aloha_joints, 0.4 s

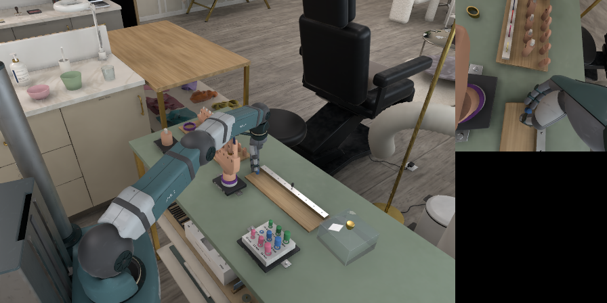R joints -38 72 34 69 -32, 593 404 32, -15 -52 -84, 31 78 -54, 19, tips 15 29 124, 24 64 125, 6 64 125. Torso joints 627. Camera 160 -538 870, 26 76 -59, 94 -33 -1
[-0.656, 1.256, 0.591, 1.211, -0.563, 0.20, 0.015, 0.029, 0.124, 0.024, 0.064, 0.125, 0.006, 0.064, 0.125, 0.627]

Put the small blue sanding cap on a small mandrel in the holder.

[-0.624, 1.231, 0.641, 1.233, -0.725, 0.20, 0.015, 0.029, 0.124, 0.024, 0.064, 0.125, 0.006, 0.064, 0.125, 0.627]
